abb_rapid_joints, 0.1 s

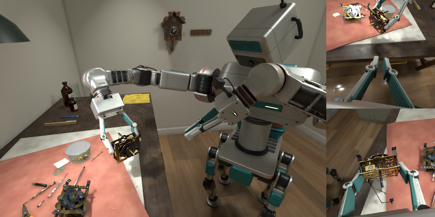R joints 143 50 -93 69 -74 91 -86, 791 -289 124, 16 68 -72, 97 -23 1, 87. L joints 136 19 -71 102 104 -78 -131, 664 -107 168, 33 -65 -69, -88 -48 3, 12. Torso joints 61. Camera 1085 111 468, -72 -56 -41, -61 79 -2
T_ROB_R: MoveAbsJ [143.3,50.0,-93.0,69.3,-74.3,91.0,-85.5], vmax, fine, tool0;
T_ROB_R: g_MoveTo 86.8;
T_ROB_L: MoveAbsJ [135.7,18.6,-71.5,102.4,104.5,-77.5,-131.0], vmax, fine, tool0;
T_ROB_L: g_MoveTo 12.4;
Set_torso [61.3];

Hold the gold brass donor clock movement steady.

T_ROB_R: MoveAbsJ [143.4,44.5,-94.7,59.7,-74.4,103.4,-103.5], vmax, fine, tool0;
T_ROB_R: g_MoveTo 77.5;
T_ROB_L: MoveAbsJ [134.7,12.0,-70.4,92.2,106.5,-77.3,-139.1], vmax, fine, tool0;
